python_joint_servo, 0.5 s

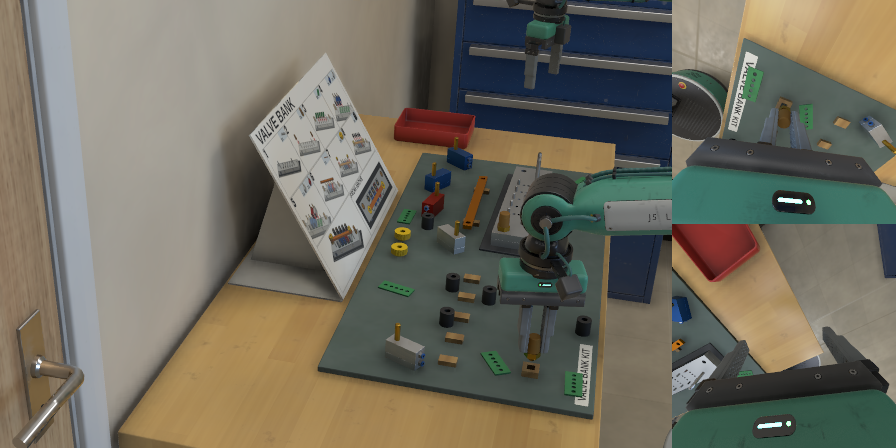R joints 91 15 -85 68 -91 95 -127, 704 -50 151, 0 0 -100, 0 -100 0, 110. L joints 72 105 -85 90 95 -78 -73, 335 758 62, 0 -1 -100, 84 54 0, 17. Torso joints 581. Base. Camera -92 1880 837, 50 -74 -46, -82 -57 2
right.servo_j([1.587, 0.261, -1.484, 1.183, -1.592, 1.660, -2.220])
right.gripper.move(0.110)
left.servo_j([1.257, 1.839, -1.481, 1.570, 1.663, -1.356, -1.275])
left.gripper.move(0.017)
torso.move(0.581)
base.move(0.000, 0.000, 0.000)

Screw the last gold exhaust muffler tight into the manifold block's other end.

left.servo_j([1.261, 1.842, -1.457, 1.571, 1.663, -1.384, -1.275])
left.gripper.move(0.000)
